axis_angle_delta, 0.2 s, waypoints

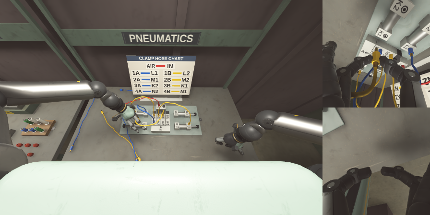R 285 -379 144, 0 1 -100, -32 -95 -1, 15, tips 0 -18 129, 23 101 130, 0 15 130, -23 102 129. L 440 154 182, 1 -39 -92, 93 35 -13, 8, tips 0 13 143, 23 -79 145, 0 -12 145, -23 -87 141. Base. Head 0 57. Camera 124 -1 818, 54 0 -84, 0 -100 0

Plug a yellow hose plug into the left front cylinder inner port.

right gripper: 1.6; thumb: 0.0 0.0 0.0; index: 0.0 0.1 -0.1; middle: 0.0 0.1 0.0; ring: 0.0 0.0 0.0
left position: 2.2 3.4 -1.0; rotation: 0.11 -0.22 -0.97 29.4; gripper: 0.0; thumb: 0.0 -2.7 -1.6; index: 0.0 0.0 0.0; middle: 0.0 4.2 -3.0; ring: 0.0 -0.1 0.0
base: 0.0 0.0 0.0
